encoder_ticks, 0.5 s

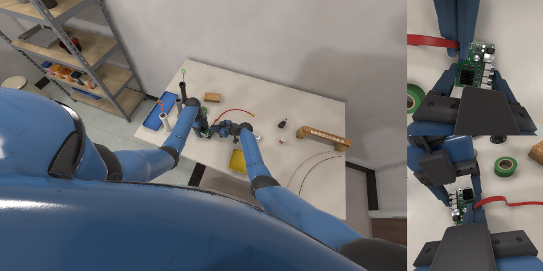R joints -20 21 56 53 -57 -81, 553 113 46, 17 77 -62, 98 -21 0, 5. L joints 1 19 68 14 -91 -104, 532 170 18, -5 -25 -97, -98 21 0, 73. Torso joints 755. Camera 88 19 861, 44 14 -89, 31 -95 0
1822,2286,2681,2652,1404,1131,5,2063,2260,2824,2213,1018,867,73,755

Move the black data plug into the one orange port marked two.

1824,2298,2643,2665,1417,1105,0,2062,2263,2803,2212,1033,862,63,754
